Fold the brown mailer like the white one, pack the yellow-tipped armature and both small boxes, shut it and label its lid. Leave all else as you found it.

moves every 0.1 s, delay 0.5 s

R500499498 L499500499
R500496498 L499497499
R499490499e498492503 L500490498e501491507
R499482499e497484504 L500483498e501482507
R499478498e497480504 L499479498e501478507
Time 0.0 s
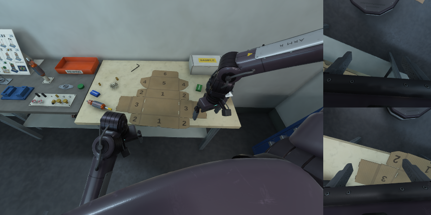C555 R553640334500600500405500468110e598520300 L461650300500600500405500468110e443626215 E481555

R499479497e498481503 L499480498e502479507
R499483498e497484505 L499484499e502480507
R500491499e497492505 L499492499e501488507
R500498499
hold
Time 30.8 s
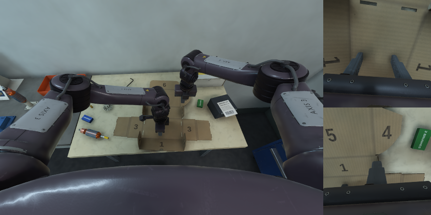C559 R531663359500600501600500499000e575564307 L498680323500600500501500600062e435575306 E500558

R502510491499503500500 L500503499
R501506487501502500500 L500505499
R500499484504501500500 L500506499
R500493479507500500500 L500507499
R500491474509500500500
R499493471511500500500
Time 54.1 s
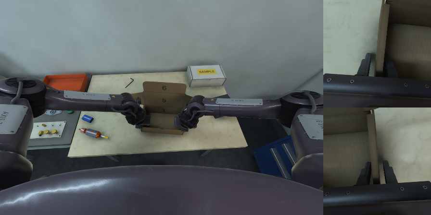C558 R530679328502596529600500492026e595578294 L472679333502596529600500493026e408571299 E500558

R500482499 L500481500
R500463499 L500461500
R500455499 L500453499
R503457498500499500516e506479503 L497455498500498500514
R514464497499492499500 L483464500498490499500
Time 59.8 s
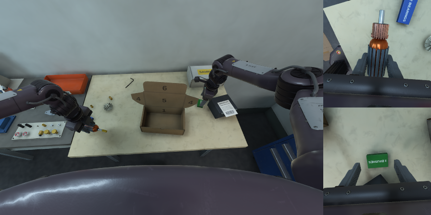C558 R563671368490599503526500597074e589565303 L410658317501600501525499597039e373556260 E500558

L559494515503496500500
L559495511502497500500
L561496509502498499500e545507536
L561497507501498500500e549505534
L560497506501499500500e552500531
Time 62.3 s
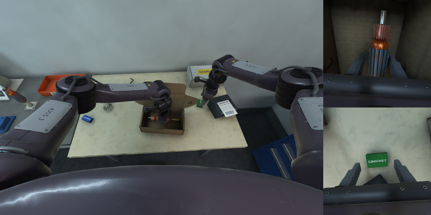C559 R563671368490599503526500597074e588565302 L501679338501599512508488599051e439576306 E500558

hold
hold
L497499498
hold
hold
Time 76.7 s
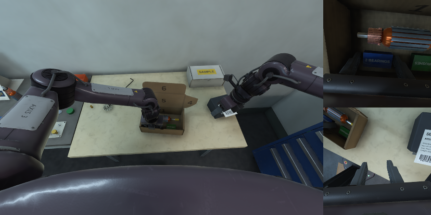C558 R565638327472596502583523550042e624550266 L487680327501599511600500492071e426570306 E500558

R466476528515476498500e488489524 L499452500
R466478528515477498500 L497454500499499499496
R468490526513480499500 L492457500498491498500
R472503522510484500500 L486462500497482496490
R483506512505491500500 L480470502496475495500
L476477503495472494484
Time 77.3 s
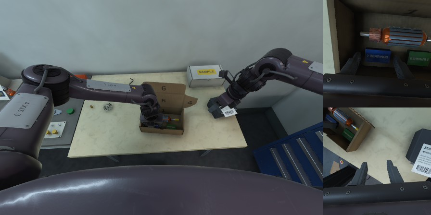C558 R559634332472596506574517564042e622549271 L487672327501599511600500492071e423566307 E500558

R499499498501500500500 L476479502494470493500e472494486
L476479502495470493495e472494484
L476479503495470494500e472495482
L476480503495470494495
L478481505495470493500
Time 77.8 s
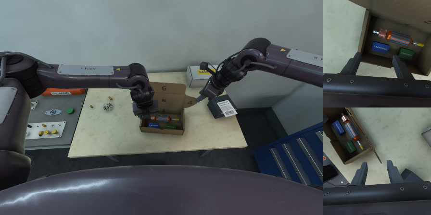C558 R545631345470594516549501587042e615547281 L482650328504600508599495516062e412556304 E500558

L480482508495470493500
L484484511494470494500
L488487514494470494497
L492489518495470493500
L494490521496470493500
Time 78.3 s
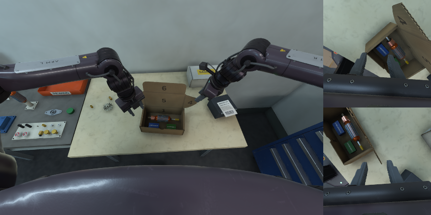C558 R545631345470594517549500587042e616547281 L469639330514599503573488568045e396553294 E500558

L496491523496471494500e501500501
L497493524495471494500e504500505
L500500524495473494500e506504506
L503507522496476495500
L503505513498486497500
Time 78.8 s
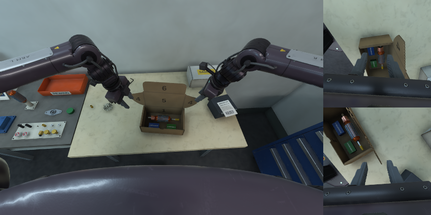C558 R545631345470594517549500587042e616547281 L461631338525597504522490597042e389554287 E500558

L500502503500495499500
hold
hold
hold
hold
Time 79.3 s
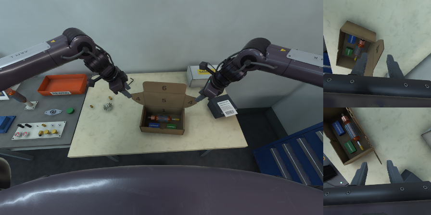C558 R545630345470594517549500587042e616547281 L461629351532594511469500595042e390555288 E500558

L501500499
hold
hold
hold
R496508501 L504509499
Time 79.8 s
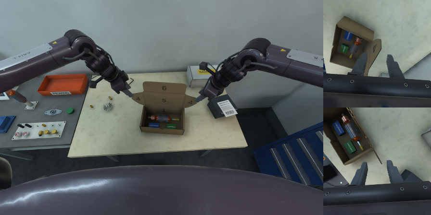C558 R545630345470594517549500587042e616547281 L461630352532594512465500594042e390556288 E500558

R493518503 L507518500
R493521504 L508521501
R494518503500502500488 L506518502501499500488
R496511498499510500500 L504511498500491500500
R498504494498518500474 L502504494498482500473
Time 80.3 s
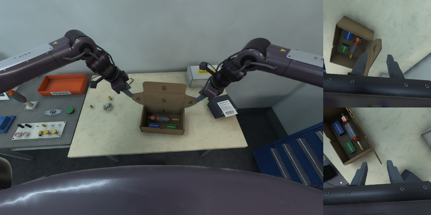C558 R544631345470594517549500587042e616547281 L461631352532594512465500594042e390556288 E500558

R498499489498522501500e500501500 L501500489498478499500
R496499486499523502472 L501499486498477498467
R493500485498523504500 L503500484496477496500
R493501486496523505495 L506500483495478495489
R491501487496523506500 L507501485495477495500
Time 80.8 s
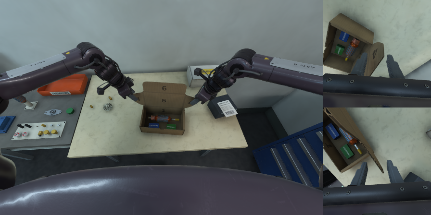C559 R541640346471594518555501584042e613551284 L464640352531594513460500592042e392560289 E500558

R490502486497523506500 L509502486496477495500e497504496
R487503487499523507500 L512502485498477493500e496505494
R486503488501523508500 L513503487500477492497e496508493
R485503491501523509500 L514502490500477491500
R485503494501521510500 L514502493500478489500
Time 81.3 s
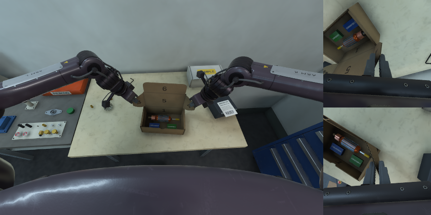C558 R538640340475594525586510550008e615553283 L467640345529594520423510563009e389564286 E500558

R486503496503518512500 L513502495501481487500
R487504496505513513500 L510503496503486486500
R492508492506501515500 L505507493504499483500
R496512487509489516504 L501511489506511481504
R498516485514485514497 L498516487511515483497
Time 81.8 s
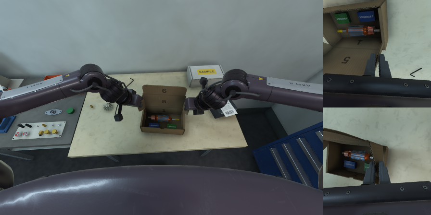C558 R530641335475590536597523510008e615557283 L473641339531590531406523526007e387567283 E500558

R500519485517486511497 L497518488516514485497
R501521487519487509500e505510483 L496520489517512487500
R502520490518488507540 L495520491516511490497
R502513494511492504540 L496513496511507494500
R502505497504497502540
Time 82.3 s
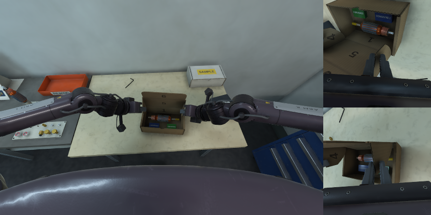C558 R526644331455575548588546511011e622562272 L477644335552575540415546525011e380571271 E500558

R502498497501499501540
R505496494500499501540
R512488488499500501528
R519482482496503504500
R516486486486509512500
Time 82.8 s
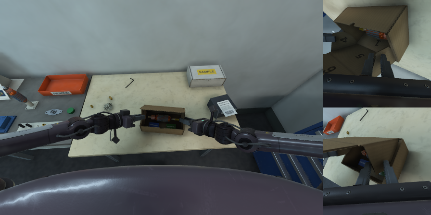C558 R527652326438555556578549539035e625567262 L475652330570555545429548552015e376573259 E500558

R509492494476515519500
R503497501471518522500
R500499505471519523500
R498501505471519523500
R498501505471518524500
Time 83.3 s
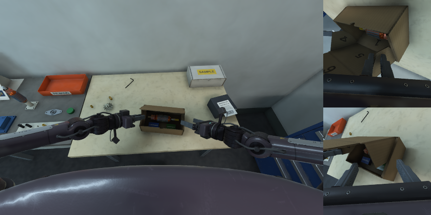C558 R533647320437555555577555533085e628562254 L475652330570554546429548551014e376573259 E500558

R498501505471518524500
R498501505471519523500
R497500506471519523500
R498500506472517522500
R499500503483510513500
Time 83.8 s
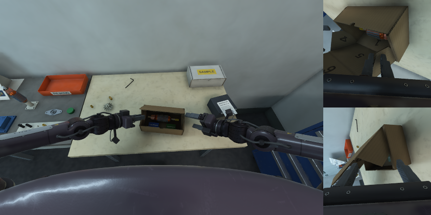C558 R534646321431554548546584472085e629560251 L475652329570554546429548551014e375573259 E500558

R499500500494504504500
hold
hold
hold
hold
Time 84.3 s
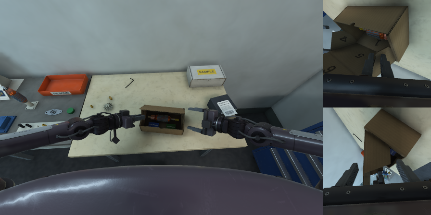C558 R533647325425548545496564424085e628563254 L475652329570554546429548551014e375573259 E500558

hold
R499499500
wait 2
R499500499
hold
R493504502e497503510
R482511509500502500500e492512521
R477513513e488517525
R481512510500501500500e489515520
R488507507500501500482
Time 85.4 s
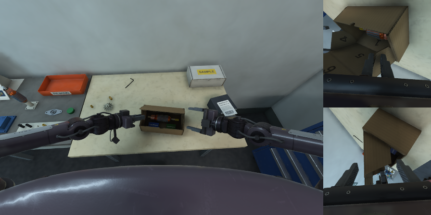C558 R533647325425548545494563422085e628563254 L475652329570554546429548551014e375573259 E500558

R495504502
R498500500501500500500 L499501499500501500540
L499501499500501500540
L498499498500500499540
L496498497500500499540
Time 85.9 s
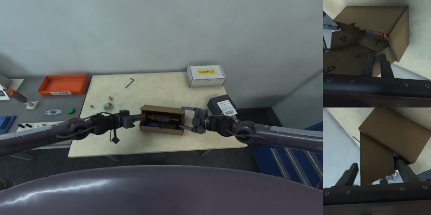C558 R524652329426548546492562422085e624569263 L475652329571554546429549551014e376573259 E500558

L489491494500503501540
L480480491501506504537
L479473495502511508525
L485472506503519514500
L490473515504524519521
